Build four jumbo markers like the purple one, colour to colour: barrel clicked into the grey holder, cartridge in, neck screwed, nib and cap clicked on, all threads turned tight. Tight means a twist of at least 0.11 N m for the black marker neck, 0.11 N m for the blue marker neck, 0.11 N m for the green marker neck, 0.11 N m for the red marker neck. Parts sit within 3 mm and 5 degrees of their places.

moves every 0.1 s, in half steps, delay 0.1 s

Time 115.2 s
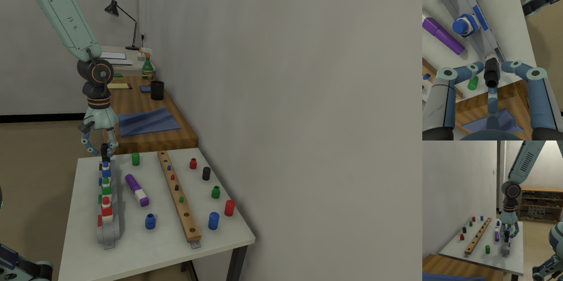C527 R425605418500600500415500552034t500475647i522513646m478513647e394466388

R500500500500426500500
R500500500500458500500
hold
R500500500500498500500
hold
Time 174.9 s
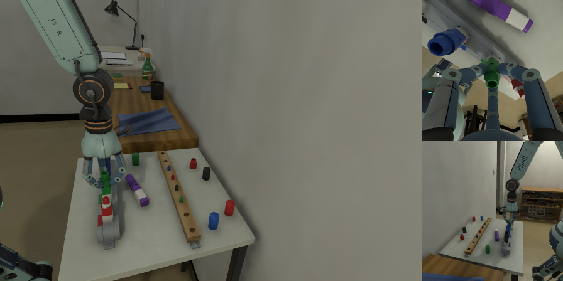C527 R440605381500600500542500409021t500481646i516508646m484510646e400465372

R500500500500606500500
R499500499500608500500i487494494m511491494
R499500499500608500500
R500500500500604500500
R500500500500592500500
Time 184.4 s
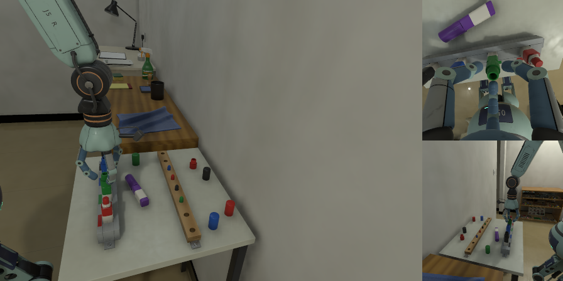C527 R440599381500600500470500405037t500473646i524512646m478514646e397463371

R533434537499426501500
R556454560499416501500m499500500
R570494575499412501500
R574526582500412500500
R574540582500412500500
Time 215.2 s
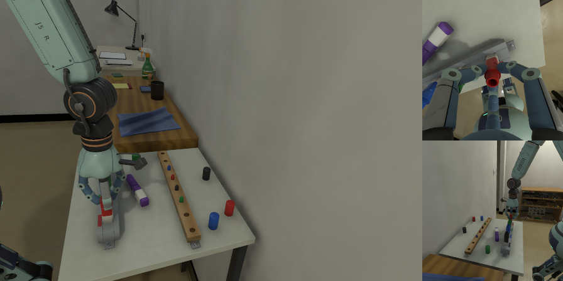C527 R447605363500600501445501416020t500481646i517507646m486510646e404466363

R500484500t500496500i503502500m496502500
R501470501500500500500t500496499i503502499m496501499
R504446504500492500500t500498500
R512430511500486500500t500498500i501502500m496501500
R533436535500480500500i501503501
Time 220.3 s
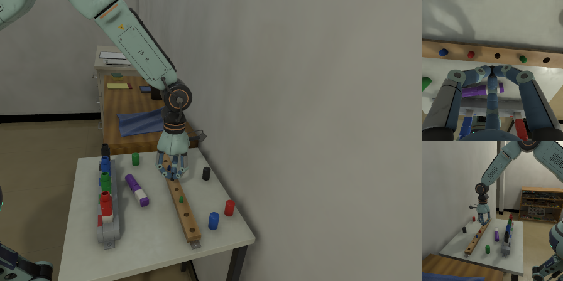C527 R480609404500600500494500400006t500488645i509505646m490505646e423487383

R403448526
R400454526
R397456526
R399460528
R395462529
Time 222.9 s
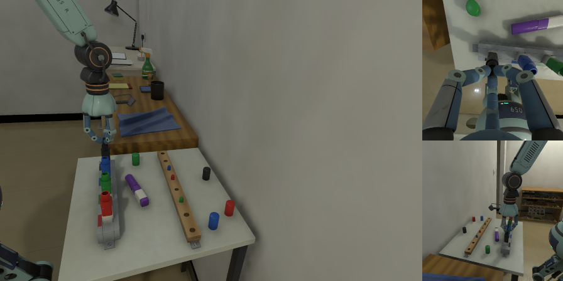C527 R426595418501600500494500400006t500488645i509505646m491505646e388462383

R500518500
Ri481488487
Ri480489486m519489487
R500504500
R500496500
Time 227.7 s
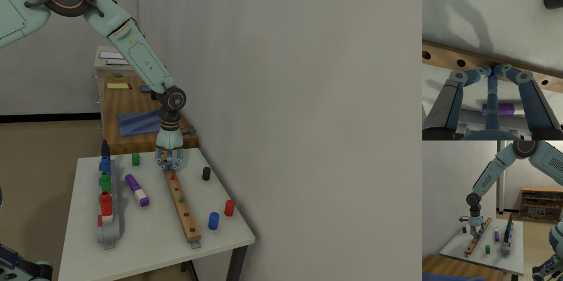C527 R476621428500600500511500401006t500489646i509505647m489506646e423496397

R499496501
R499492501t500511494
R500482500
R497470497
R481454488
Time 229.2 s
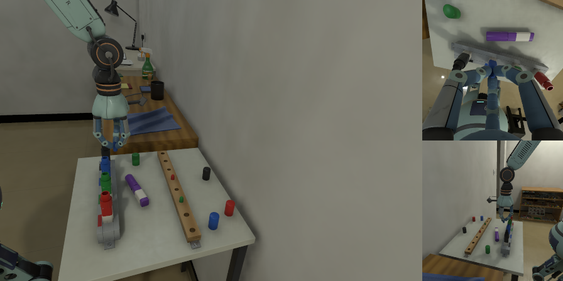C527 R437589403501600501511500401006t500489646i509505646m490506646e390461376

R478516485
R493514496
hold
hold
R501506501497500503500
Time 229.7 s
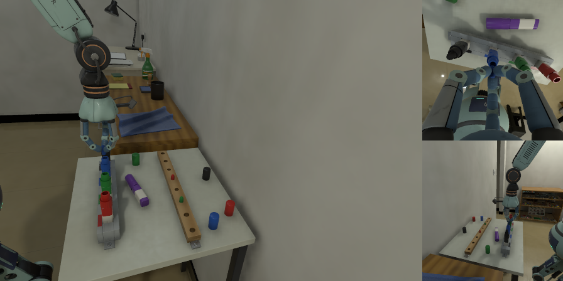C527 R433590400500600500511500401006t500489646i509505646m490506646e386459374

R504512501496500504500
R504514501
R501512499
R499512499
R500510500
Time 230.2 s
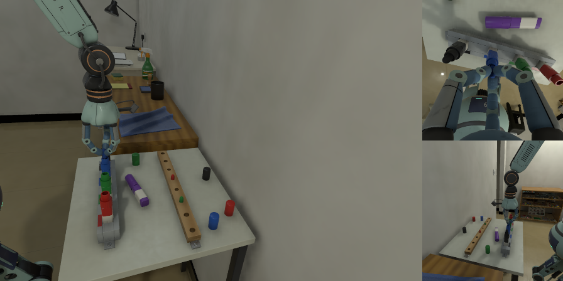C527 R433593399498600498511498401006t500489646i509505646m490506646e389460376

hold
Ri485491490
hold
hold
R500508500t500515492i481489487m520489486
R500514500i480489487
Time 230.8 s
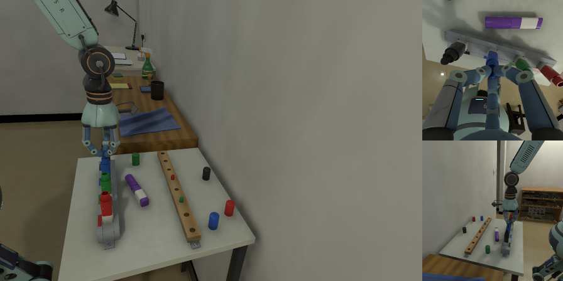C527 R433595400499600498511498401006t500489646i509505646m490506646e390461376

R500518500501500499500i480489486
R499518501t500515491m520488486
R497516500
R499512499i479488486m520489487
R499504499
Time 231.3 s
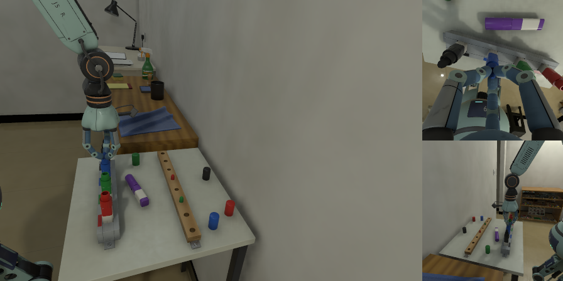C527 R433597400500600499511499401005t500489645i509505645m490505645e392462377

R497496500
R499496499
R500496500
hold
hold
R500500500
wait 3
Rt500513493i482490488m517490489
R500498500500498500500t500506498i492495496m508496496
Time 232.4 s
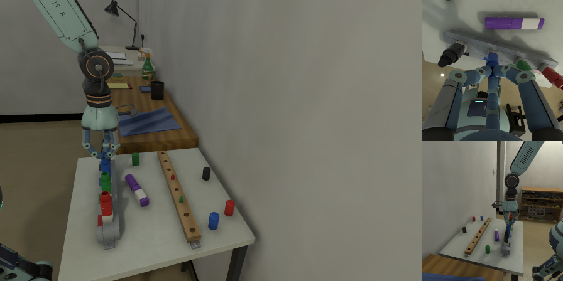C527 R433596400499600499511499401006t500489645i509505646m490506646e391461377

R500496500t500499500i501500500m499500500
R499490501500500500500t500497500i502501500m498501500
R500478500t500496499i504502499m496502499
R504466498t500493500i507504499m494504500
R531458494m495503500
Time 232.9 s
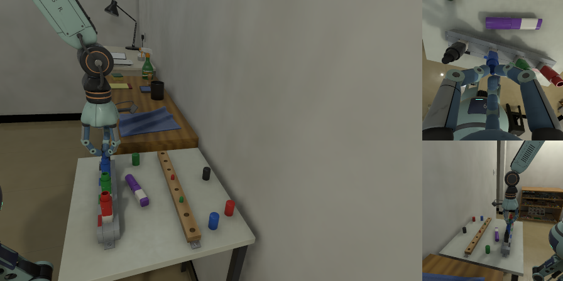C527 R433593400499600499512499401013t500485646i512506646m487507646e389460376

R561460489t500496501i505503501m497502501
R590492484
R610530481
R617556479
R611566479
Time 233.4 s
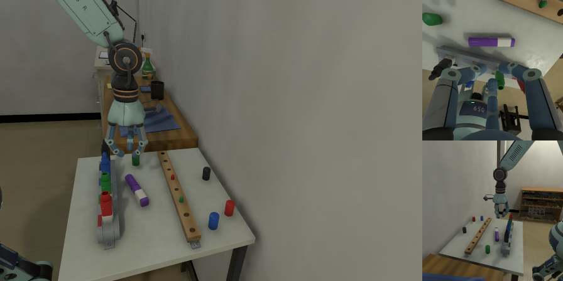C527 R455591396499600499512499401024t500480647i518510647m483510647e397464375

R607568481
R607570481501500496500
R600566482
R587558484
R562542487
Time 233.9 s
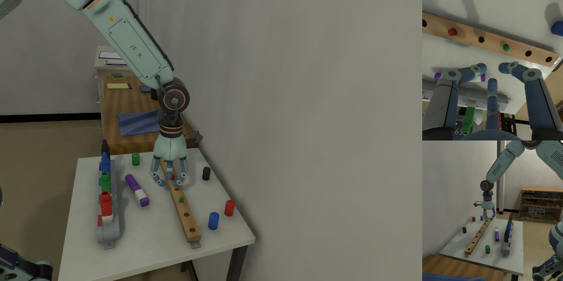C527 R483609390499600500512500401024t500480647i518510647m483510647e422484377

R538528492
R518514498
hold
hold
hold
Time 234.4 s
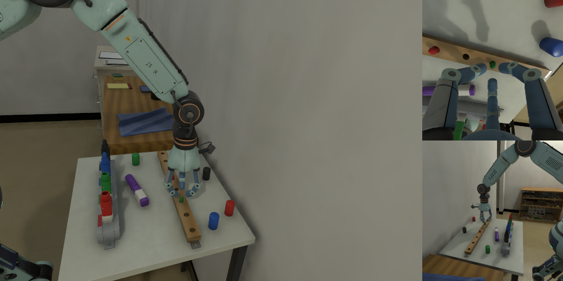C527 R491614389500600500512500401024t500480647i518510647m483510647e429492376

R500516500
R500532500
R500534500
R500526500
R500514500
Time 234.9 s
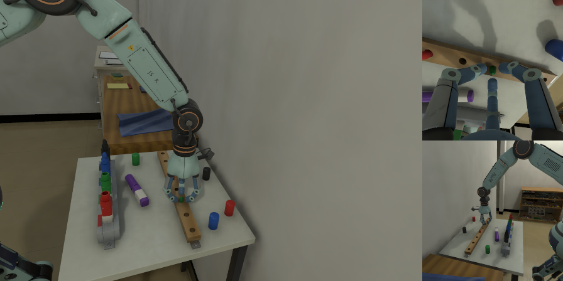C527 R491620389500600500512500401024t500480647i518510647m483510647e431495377

hold
hold
Rt500505500i495498500m504498500
hold
Rt500505500i495497500m504498500
Rt500505500i495497500m505497500
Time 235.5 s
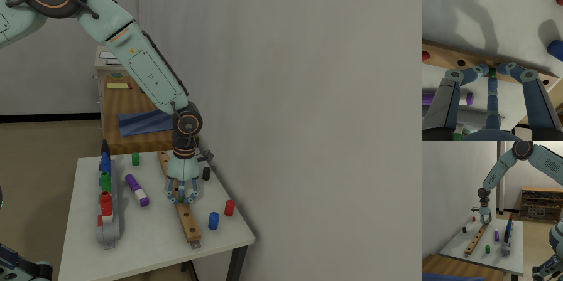C527 R491621389500600500512500401017t500484647i514508647m486508647e431496377

Rt500505500i495497500
Rt500505500i495497500m505497500
Rt500501499i498499499m502499499
Rt500505497i492495495m508496495
Rt500510494i486492491m513492491
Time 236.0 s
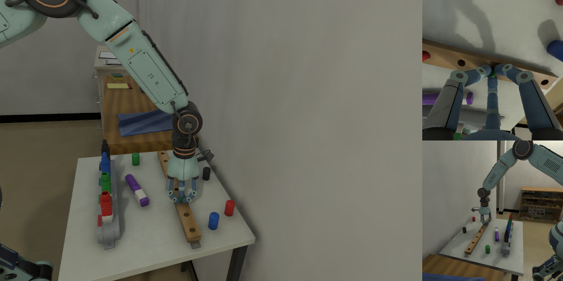C527 R491621389500600500512500401009t500488647i511506648m489506647e431496377

Rt500513493i483490489m516491489
Rm515491490
R500496500i484491490m515492491
R500492500
R500482500
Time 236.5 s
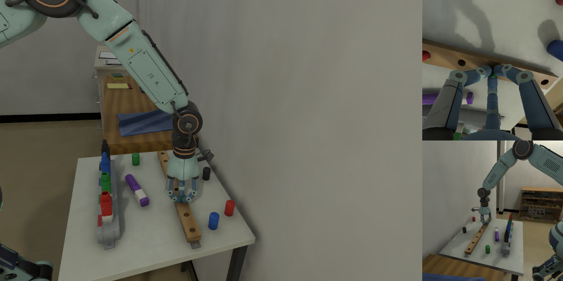C527 R491621389500600500512500401006t500489646i510505646m490505646e431496377

R497470500
R477454498
R452442493501502501500
R426434487
R409436485
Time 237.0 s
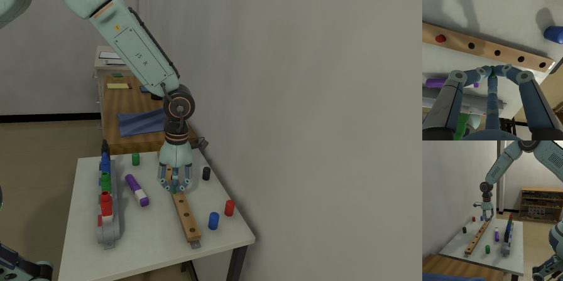C527 R483609388500600500511500401006t500489646i510505646m490506646e425487375

R401440485
R398444485
R395444485
R394446484
R403460485
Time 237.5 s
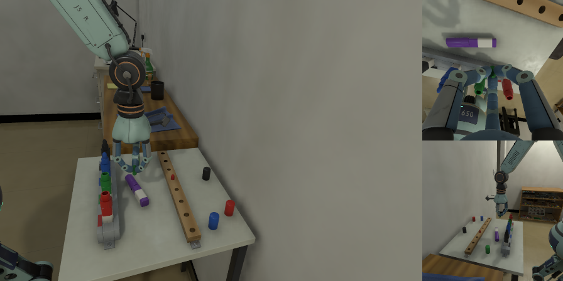C527 R456593384501600501511500401006t500489646i510505646m490506646e402466371

R416476486
R445498491
R473516496
R492516500
hold
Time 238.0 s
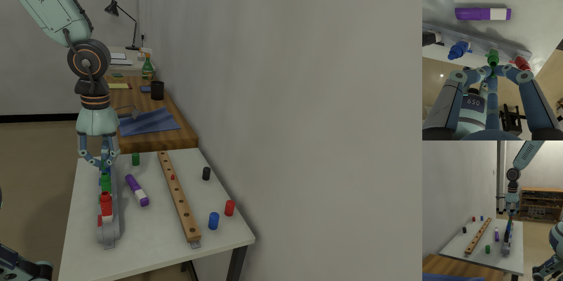C527 R440590381500600500511500401006t500489646i510505646m490506646e388459368

R500500500
hold
hold
R503506500498500496500
R503510500497500494500m514491492
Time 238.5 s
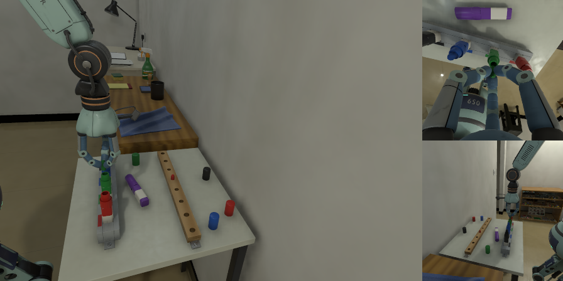C527 R440591381500600500511500401006t500489646i510505646m490506646e389459369

R500512500
R500512500
R500510500
R500510500
hold
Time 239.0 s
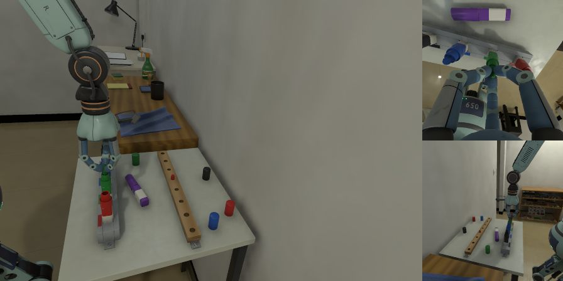C527 R440594381502600499511499401006t500489646i509505646m490505646e390460369

hold
R500500500
hold
R500502500t500514492i482489487m517490488
R500508500t500515491i480488486m519489487
R500514500500500497500t500516491i480488485
R500516500
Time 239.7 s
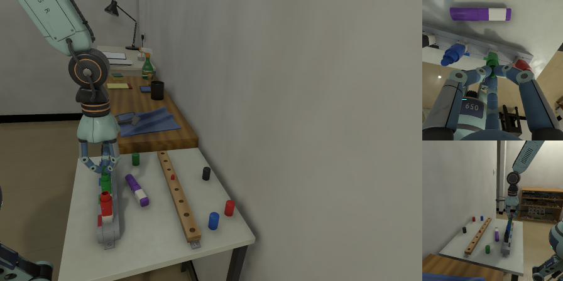C527 R440595381502600499511499401006t500489646i509505646m490505646e392460370

R499516501
R499516501
R500512500m520489487
R500504500
R500496500
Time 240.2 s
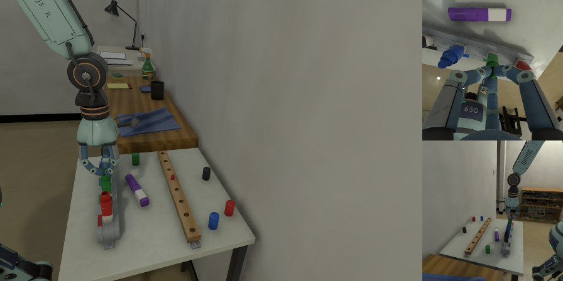C527 R440597381504600499511499401005t500490646i509505646m491505645e393461370

R500494500
hold
hold
R500500500
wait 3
R500498500t500509495i487493492m513492492
R500496500500498500500t500502499i498499499m502499499
R500494500t500498500i501501500m499501500
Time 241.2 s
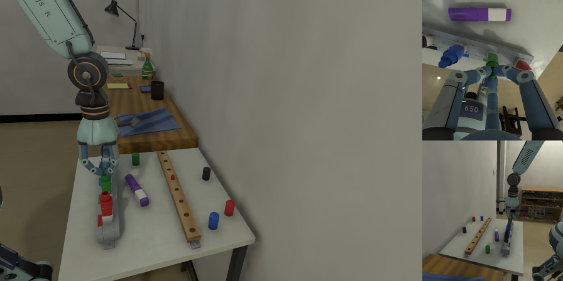C527 R440596381503600499511499401006t500489646i510506646m490506646e392461370

R500490500500502500500t500496500i503502500m497502500
R500480500t500493500i506503500m494503500
R503468503t500493500i506503500m494504500
R517454517m495503500
R540450533
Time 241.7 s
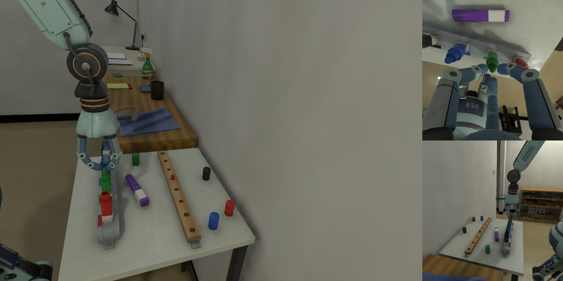C527 R441591382503600499511499401021t500481646i516509646m484509646e389459369

R565482554500500503500
R585522570
R589548574
R585560573501500501500
R582566570
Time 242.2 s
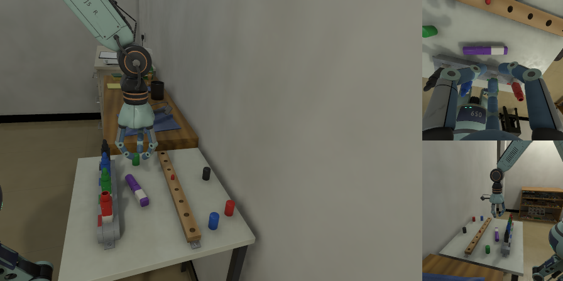C527 R461592398501600499511498401024t500480646i517510646m482510646e400466376

R581570566503500500500
R571570559
R558568550
R537554530501498499500
R519538515
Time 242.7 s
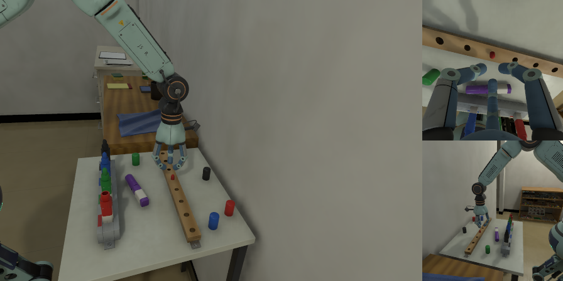C527 R479610414500600499511499401024t500480646i517510646m482510646e421487388

R506520506501500499500
hold
hold
hold
R501516499
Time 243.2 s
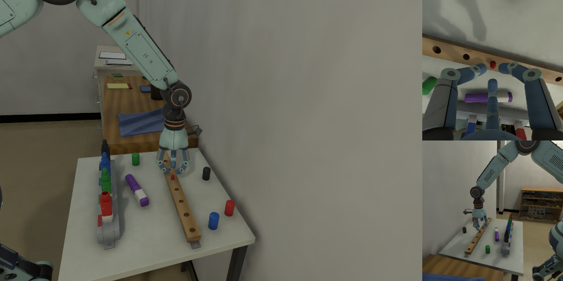C527 R481614415500600500511500401024t500480646i517510646m482510646e423491389

R501532499
R500534500
R500524500
R500512500
R500504500
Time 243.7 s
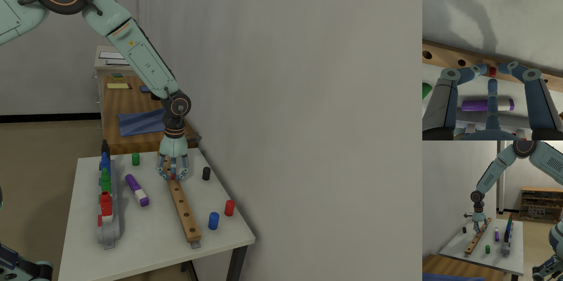C527 R481621415500600500511500401024t500480646i517510646m482510646e426495390

hold
hold
Rt500504500i496498500m503498500
hold
Ri496498500m503498500
Rt500504500i496498500m503498500
